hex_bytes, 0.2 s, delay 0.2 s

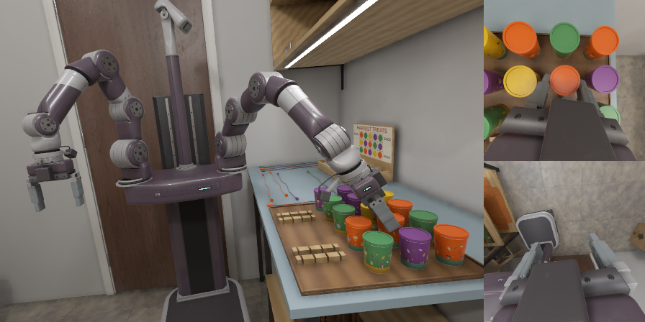R -541 218 676, 0 100 0, -99 0 -17, 94. L 316 275 547, 53 85 -8, -14 -1 -99, 54. Base. Camera 347, -2 20 98, 100 8 0

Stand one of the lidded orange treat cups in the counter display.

8008008008008008000008EE7A468D80E7FF7E7714800800800
